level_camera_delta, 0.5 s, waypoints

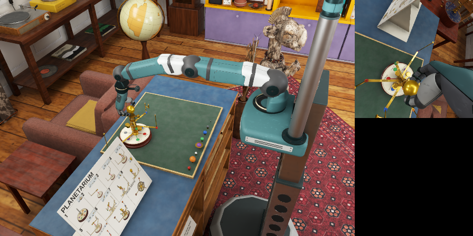R -290 1016 1241, 35 83 44, -64 55 -53, 37, tips 13 21 124, 24 73 125, 6 73 126. Base. Camera 1241, -3 66 75, 100 4 0

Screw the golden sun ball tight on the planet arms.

R499500502486631508485t506520496i499489498m501490497 B500500500
